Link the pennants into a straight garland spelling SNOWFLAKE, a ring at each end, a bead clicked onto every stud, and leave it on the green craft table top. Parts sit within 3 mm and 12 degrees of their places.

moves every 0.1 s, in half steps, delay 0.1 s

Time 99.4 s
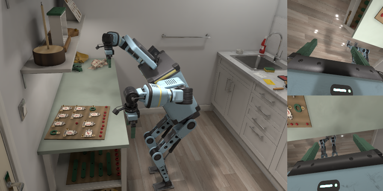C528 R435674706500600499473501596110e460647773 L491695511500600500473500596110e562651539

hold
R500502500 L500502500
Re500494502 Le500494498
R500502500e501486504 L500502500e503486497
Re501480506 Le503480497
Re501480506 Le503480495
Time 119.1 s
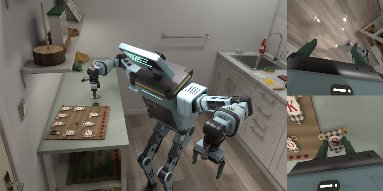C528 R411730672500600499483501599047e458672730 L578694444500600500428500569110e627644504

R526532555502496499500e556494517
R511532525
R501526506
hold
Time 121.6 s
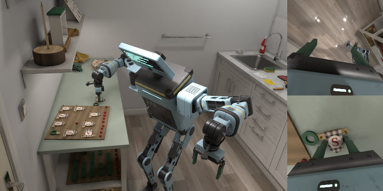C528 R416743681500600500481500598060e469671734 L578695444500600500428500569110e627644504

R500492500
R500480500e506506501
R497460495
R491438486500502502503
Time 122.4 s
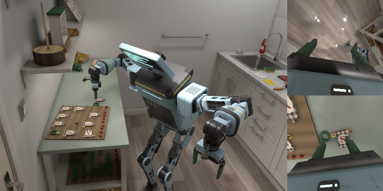C528 R410730671500600500482500598063e462672731 L579694444500600500428500569110e627644504

R443502402500504500500e393516438
R443500402500504502500e401516431
R442502404500504500500
R442502404500504500500
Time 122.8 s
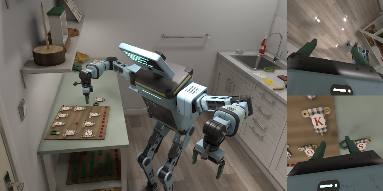C528 R398730650500600500486500599063e439675718 L578695444500600500428500569110e627644504

R443500402500504502500
R444500405500504502500
R444500405
R444502405500504502500
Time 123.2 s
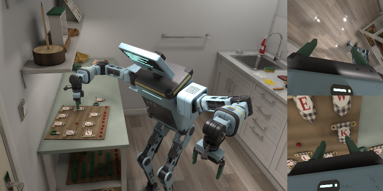C528 R386730629501600500489500599063e423679700 L578694444500600500428500569110e627644504

R442502404500504502500
R442500404500504502500e459502396
R442500404500504502500
R442498404
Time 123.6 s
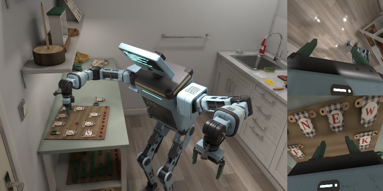C528 R375730608500600500492500600063e413681678 L578695444500600500428500569110e627644504

R445504409500502500500
R449508418500504502500
R463516440
R479522468
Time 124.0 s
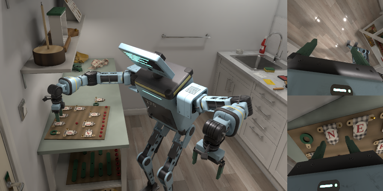C528 R364732589501600500494500600063e409682653 L578695444500600500428500569110e627644504

R490522491
R496512499
hold
R500500500500500500500
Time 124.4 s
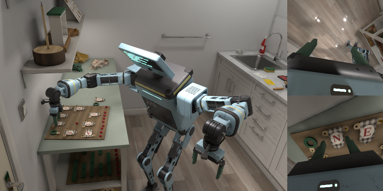C528 R362735586500600500494500600063e410683647 L578694444500600500428500569110e627644504

hold
hold
R501508506
R499518512500502500500
R500526510
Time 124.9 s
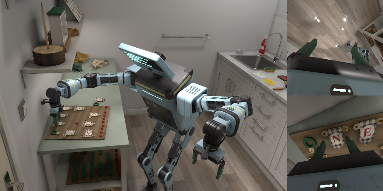C528 R362736587500600500494500600063e410684647 L578695444500600500428500569110e627644504

R499528504e501504504
R500520500
hold
hold
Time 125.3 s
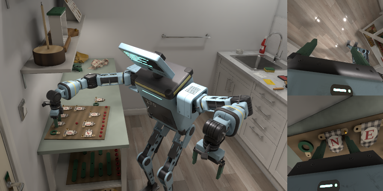C528 R362741588500600500495500600063e410685649 L578694444500600500428500569110e627644504

hold
R500500500500500500460
R500500500500500500460
R500500500500500500460
R500500500500500500490
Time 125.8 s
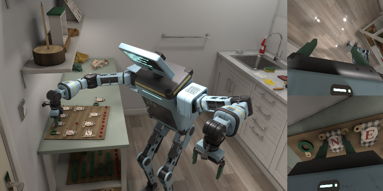C528 R362741588500600500495500600047e410685648 L578695444500600500428500569110e627644504

R500492500500500500490
R500480500500500500490
R504464509
R512450526
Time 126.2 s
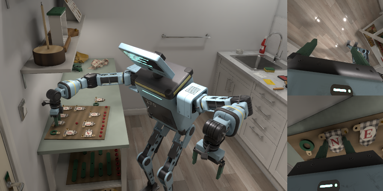C528 R362738588500600500495500600047e410684649 L578695444500600500428500569110e627644504

R526452555500498500500
R541474588500496498500
R550492608499496498500
R555500616500496498500
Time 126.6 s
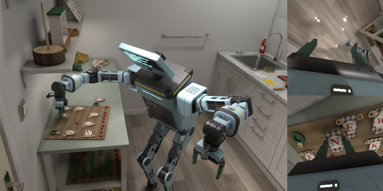C528 R369730602499600500493500600047e410681663 L578695444500600500428500569110e627644504

R556500618500496498500
R557500616500496498500
R557500616500496498500
R557500616500496498500
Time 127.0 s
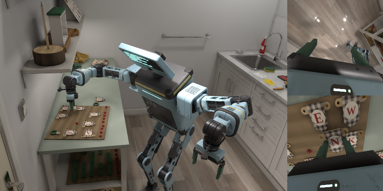C528 R380730627499600500490500600047e418680691 L578695444500600500428500569110e627644504

R557500616500496498500
R555500614500496498500e582480595
R557500616500496498500e592484588
R557500616500496498500
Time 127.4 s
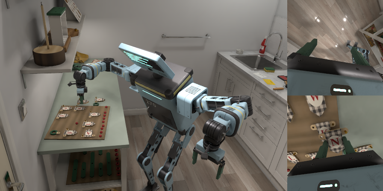C528 R391730652500600500487500599047e433676713 L578695444500600500428500569110e627644504

R555500616500496498500
R555500616500496498500
R555498614500496500500e613488551
R557500614500496500500e616496542
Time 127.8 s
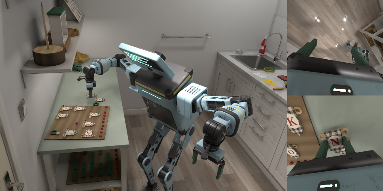C528 R402730677500600500484500599047e455672729 L578695444500600500428500569110e627644504

R550510602500496498500
R538526581
R524534553502498499500
R509534523
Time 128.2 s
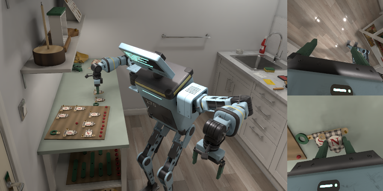C528 R411734697500600500482500598047e476670736 L579695444500600500428500569110e627644504

R501526504
hold
hold
hold
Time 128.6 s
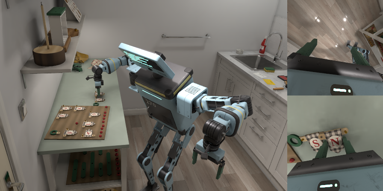C528 R412738698500600500481500598047e478670736 L578694444500600500428500569110e627644504

hold
R500500500
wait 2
R502506499e502510500
R502512499
R500516498
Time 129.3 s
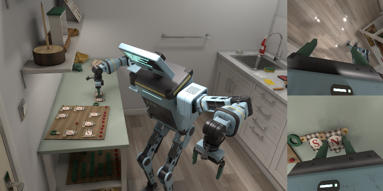C528 R412739698500600500481500598047e478671736 L578695444500600500428500569110e627644504

R500518498
R500518500
R500514500
R500508500
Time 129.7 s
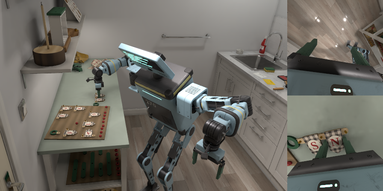C528 R412743698500600500482500598047e477672736 L578694444500600500428500569110e627645504

hold
hold
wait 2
R500502500500500500513
hold
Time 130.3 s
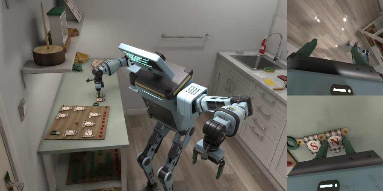C528 R412743698500600500482500598047e477672736 L578695444500600500428500569110e627645504

R500500500
hold
R500492500
R500482500
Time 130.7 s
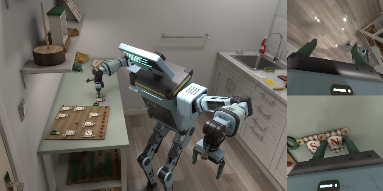C528 R412743698500600500482500598060e477672736 L578695444500600500428500569110e627645504

R500464498
R499442494e506496501
R499442469500500500503
R502462433500502500500
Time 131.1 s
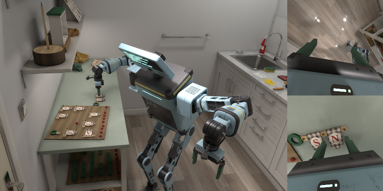C528 R412736698500600500481500598060e478671736 L578694444500600500428500569110e627644504

R502484404
R502494396500502500500
R504500396498502500500e427512479
R504500396498504500500e424516476
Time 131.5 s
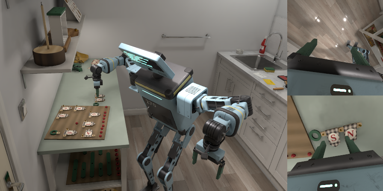C528 R413730680500600501483499598063e468670734 L578695444500600500428500569110e627644504

R502500396e414514465
R502500394500502500500
R504500394500502502500
R504502394
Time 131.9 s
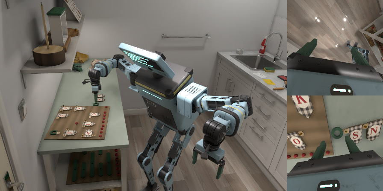C528 R415730658500600501485500599063e450673726 L578694444500600500428500569110e627644504

R504502396498502500500
R504500396498504500500
R503504402
R502510412
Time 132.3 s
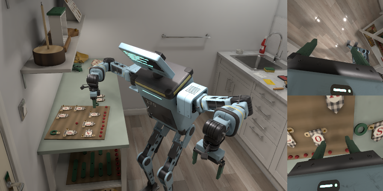C528 R416730635500600500487500599063e431676711 L578695444500600500428500569110e627644504

R503516437500502500500
R502522467
R500520490
hold
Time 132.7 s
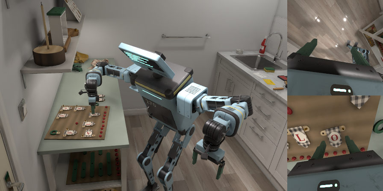C528 R417734621500600501488499599063e422680698 L578695444500600500428500569110e627644504

hold
R500500500
hold
hold
R500512500500498500500
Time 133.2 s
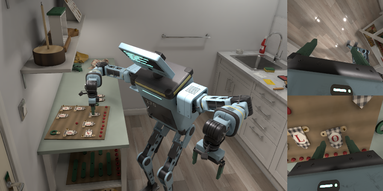C528 R417735621500600500488500599063e422680698 L578695444500600500428500569110e627644504

R500526500
R500532500
R500528500
R500516500
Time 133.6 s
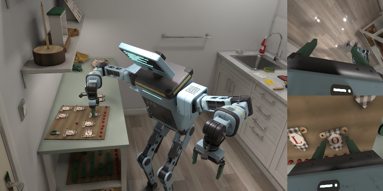C528 R417739621500600500487500599063e422681698 L578695444500600500428500569110e627644504

hold
R502500500
hold
R500500500500500500460
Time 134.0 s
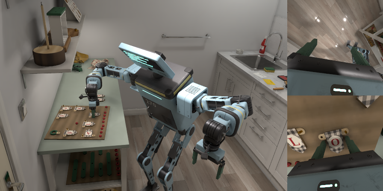C528 R417741621500600500487500599063e422681698 L578695444500600500428500569110e627644504

R500500500500500500460
R500500500500500500460
R500500500500500500460
R500498500500500500490
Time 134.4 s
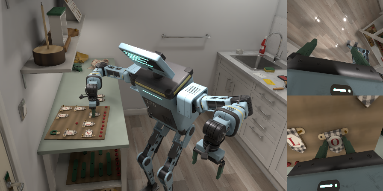C528 R417741621500600500487500599047e422681698 L578695444500600500428500569110e627644504

R500486500500500500490
R500472502500500500490
R498454518
R497446538
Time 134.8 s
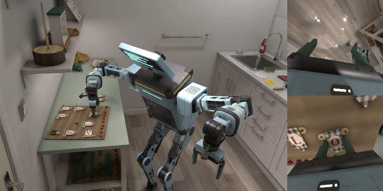C528 R417738621500600500487500599047e422681698 L578695444500600500428500569110e627644504

R496462571500498500500
R494484597
R495496610e585480586
R494498612500498500500e591488577
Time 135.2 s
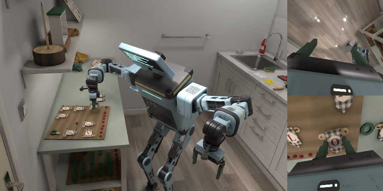C528 R416731635500600500486500599047e432676711 L578695444500600500428500569110e627644504

R492500611e593488567
R492500611500498498500
R494502612502498499500
R494500612
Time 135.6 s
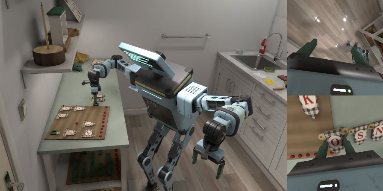C528 R414731659500600499485501599047e451673727 L578695444500600500428500569110e627644504

R494500612502498500500e581494529
R495498610
R492498611500498500500
R492500611500498500500
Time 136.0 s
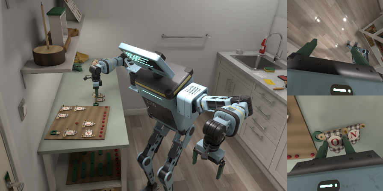C528 R412731683500600500484500599047e469671734 L578695444500600500428500569110e627644504

R494500612e550500508
R493502607502498500500e541508508
R495518589
R496534569
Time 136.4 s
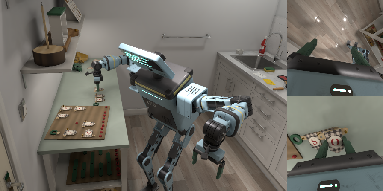C528 R410731706500600499482501598047e480670736 L578695444500600500428500569110e627644504

R497538538
R499532512
R500518500500498500500
hold
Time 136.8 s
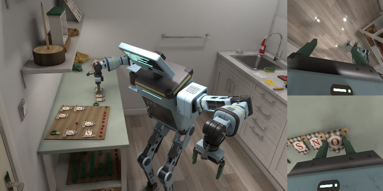C528 R409738716500600500482500598047e482671737 L578695444500600500428500569110e627644504

R500500500500500500500
hold
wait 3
R500506498
R501512496
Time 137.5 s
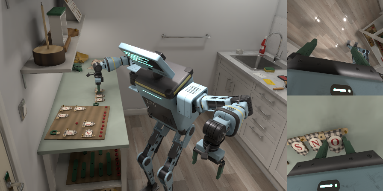C528 R409739716500600500482500598047e482671737 L578695444500600500428500569110e627644504

R501516496
R500516498
R500516500
R500514500
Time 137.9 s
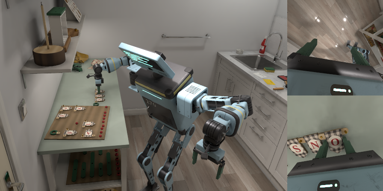C528 R409742715500600500481500598047e482672737 L578695444500600500428500569110e627644504

R500508500
hold
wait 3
R500500500500500500513
hold
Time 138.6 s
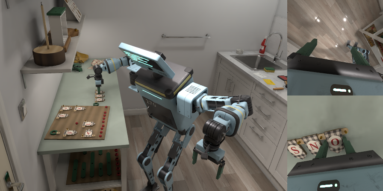C528 R409744715500600500482500598047e481672737 L578695444500600500428500569110e627644504

hold
hold
R500494500
R500482500e504500499
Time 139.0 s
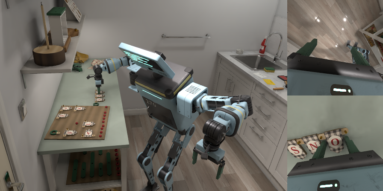C528 R409744715500600500482500598060e481672737 L578695444500600500428500569110e627644504

R499462498e504496499
R496440491e500494500
R480440471500502500503
R458464441500504500500
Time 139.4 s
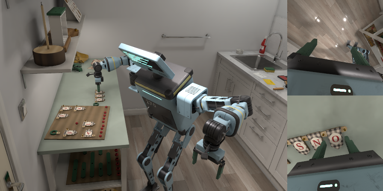C528 R409736714500600500481500598060e482671737 L578694444500600500428500569110e627644504

R443486419500504498500
R439496412500504500500e409506476
R439500410500504500500e410512473
R441500412500504500500e409512466
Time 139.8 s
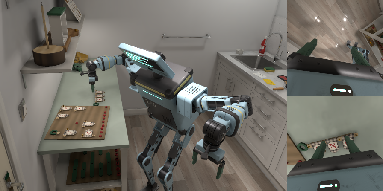C528 R398731699500600500484500599063e467671733 L578695444500600500428500569110e627644504

R439500412500504502500e414512463
R441502412500504502500e414512455
R439500410500504500500e415514449
R441502410500504500500
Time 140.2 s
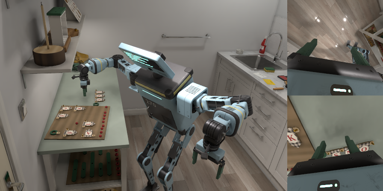C528 R386730680500600500487500599063e448673725 L578694444500600500428500569110e627644504

R439500412500504502500
R441502412500504502500
R439500410500504502500
R441500412500504500500
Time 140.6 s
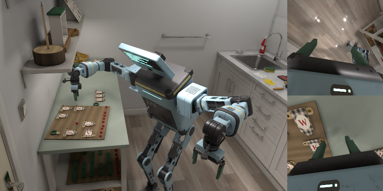C528 R374731660500600500490500600063e432677711 L578694444500600500428500569110e627644504

R444504417500504500500
R450510424500504502500
R464516444e466506443
R480524473e483500469
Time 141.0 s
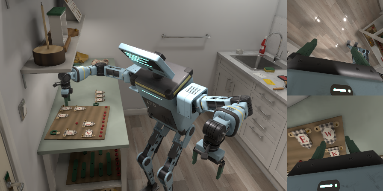C528 R362731642501600500494500600063e419680694 L578695444500600500428500569110e627644504

R492520492
hold
R500502500500502500500
hold
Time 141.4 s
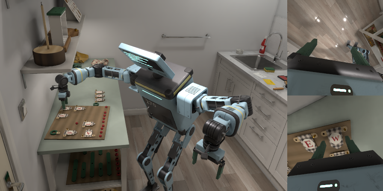C528 R360735638500600500494500600063e417681689 L578695444500600500428500569110e627644504

hold
hold
R501510502
R501522502
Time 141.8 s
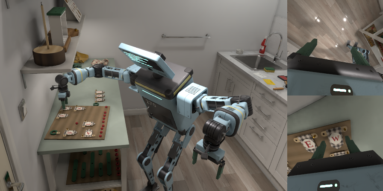C528 R360735638500600500495500600063e417681689 L578695444500600500428500569110e627644504

R500530502
R500528502
R500516500
hold
